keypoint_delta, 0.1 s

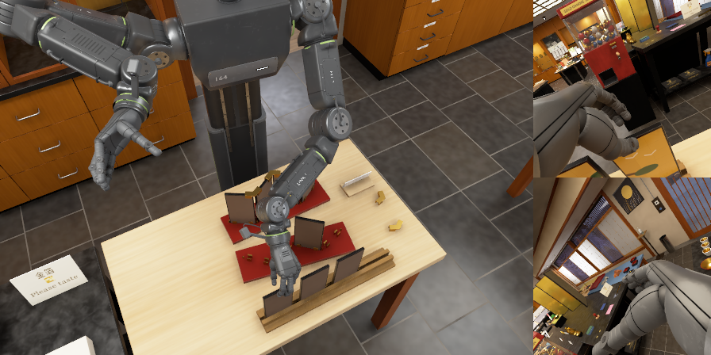R -249 543 434, 54 12 -83, -84 6 -54, 81, tips 13 -10 103, 18 89 104, 3 90 105, -11 90 102, -24 88 86. L -6 1031 413, -15 92 -36, -50 25 83, 24, tips 13 -21 104, 20 -58 105, 5 -58 106, -9 -34 56, -18 -33 50. Base. Camera 2011, -3 80 60, 100 4 0

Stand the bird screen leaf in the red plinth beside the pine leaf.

R501500500 L500524500500500499500500500t500500500i500500500m500500500r500500500l500500499 B500500500
